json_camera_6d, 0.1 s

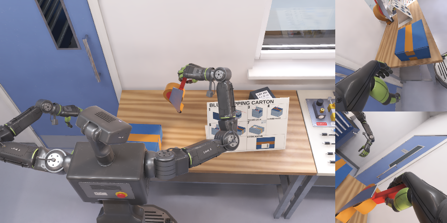R 83 -155 1536, -33 19 92, -89 -40 -23, 18, tips 15 29 124, 21 62 125, 4 63 125, -13 58 121, -28 59 109. L -487 63 1681, 7 61 79, -89 39 -23, 60, tips 15 -10 124, 21 -85 125, 4 -84 125, -12 -85 122, -27 -87 109. Base. Camera 2331, -7 -61 -79
{"right": {"position": [0.083, -0.155, 1.536], "rotation": [-0.326, 0.895, -0.303, -0.886, -0.401, -0.233], "gripper": 0.018, "thumb": [0.015, 0.029, 0.124], "index": [0.021, 0.062, 0.125], "middle": [0.004, 0.063, 0.125], "ring": [-0.013, 0.058, 0.121], "little": [-0.028, 0.059, 0.109]}, "left": {"position": [-0.487, 0.063, 1.681], "rotation": [0.445, 0.688, -0.573, -0.893, 0.389, -0.227], "gripper": 0.060, "thumb": [0.015, -0.010, 0.124], "index": [0.021, -0.085, 0.125], "middle": [0.004, -0.084, 0.125], "ring": [-0.012, -0.085, 0.122], "little": [-0.027, -0.087, 0.109]}, "base": [0.000, 0.000, 0.000]}

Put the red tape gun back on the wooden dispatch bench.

{"right": {"position": [0.116, -0.165, 1.555], "rotation": [-0.433, 0.863, -0.260, -0.872, -0.474, -0.124], "gripper": 0.003, "thumb": [0.015, 0.052, 0.116], "index": [0.021, 0.054, 0.123], "middle": [0.004, 0.058, 0.123], "ring": [-0.012, 0.057, 0.121], "little": [-0.027, 0.059, 0.109]}, "left": {"position": [-0.486, 0.063, 1.681], "rotation": [0.445, 0.687, -0.574, -0.893, 0.388, -0.228], "gripper": 0.060, "thumb": [0.015, -0.009, 0.124], "index": [0.021, -0.085, 0.125], "middle": [0.004, -0.084, 0.125], "ring": [-0.012, -0.084, 0.122], "little": [-0.027, -0.086, 0.109]}, "base": [0.000, 0.000, 0.000]}
